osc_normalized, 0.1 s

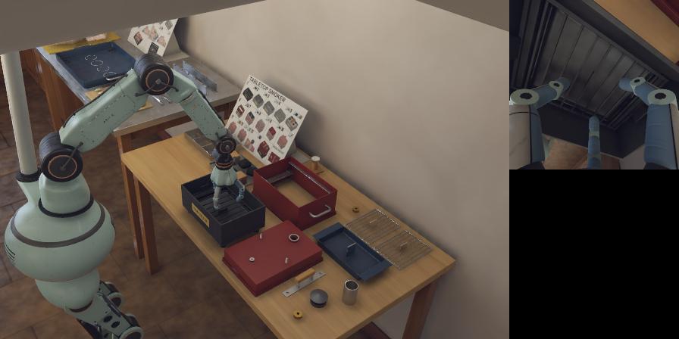R 488 -128 112, 0 0 -100, -1 -100 0, 83, tips 0 -50 147, 43 25 147, -42 25 147. Base. Camera -318 -1377 1301, 49 65 -58, 81 -59 2

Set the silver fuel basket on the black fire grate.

[-0.003, 0.000, 0.111, 0.000, 0.000, 0.000, -0.19, 0.000, 0.000, 0.000, 0.000, 0.000, 0.000, 0.000, 0.000, 0.000, 0.000, 0.000, 0.000]
